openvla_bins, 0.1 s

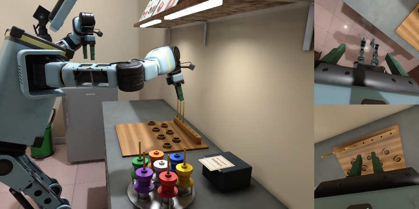R 113 -34 1149, 25 93 29, 15 26 -96, 26. L -392 -272 1368, -1 97 26, 57 22 -79, 110. Base. Camera 456, 1 -97 -26

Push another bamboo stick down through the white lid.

133 126 142 127 122 126 60 128 128 128 128 128 128 255 128 128 128
